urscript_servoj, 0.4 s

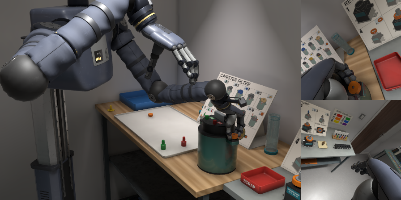R joints 75 68 -43 129 -106 99 -127, 448 -278 1361, 0 0 -100, 100 0 0, 96, tips 15 -12 123, 21 106 124, 4 106 125, -13 107 122, -28 104 102. L joints 32 6 -33 84 -16 -105 81, 581 172 1033, 0 0 -100, -52 -86 0, 29, tips 15 -22 124, 24 -66 125, 6 -66 125, -10 -41 66, -21 -39 60. Torso joints 924. Base. Camera 667 -1116 1578, -29 91 -31, 95 31 -1
servoj([1.3027, 1.1826, -0.7479, 2.2550, -1.8415, 1.7210, -2.2249]) # right
rq_move(0) # right
set_thumb([0.015, -0.012, 0.123]) # right
set_index([0.021, 0.106, 0.124]) # right
set_middle([0.004, 0.106, 0.125]) # right
set_ring([-0.013, 0.107, 0.122]) # right
set_little([-0.028, 0.104, 0.102]) # right
servoj([0.5561, 0.1134, -0.5803, 1.4655, -0.2769, -1.8351, 1.4191]) # left
rq_move(179) # left
set_thumb([0.015, -0.022, 0.124]) # left
set_index([0.024, -0.066, 0.125]) # left
set_middle([0.006, -0.066, 0.125]) # left
set_ring([-0.010, -0.041, 0.066]) # left
set_little([-0.021, -0.039, 0.060]) # left
set_torso([0.924])
set_base([0.000, 0.000, 0.0000])

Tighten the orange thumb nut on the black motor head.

servoj([1.3051, 1.1773, -0.7498, 2.2545, -1.8436, 1.7251, -2.2224]) # right
servoj([0.5562, 0.1148, -0.5791, 1.4645, -0.2747, -1.8335, 1.4173]) # left
rq_move(241) # left
set_thumb([0.017, -0.049, 0.117]) # left
set_index([0.022, -0.056, 0.123]) # left
set_middle([0.006, -0.057, 0.122]) # left
set_ring([-0.010, -0.041, 0.062]) # left
set_little([-0.020, -0.040, 0.055]) # left
set_base([0.000, 0.000, 0.0003])
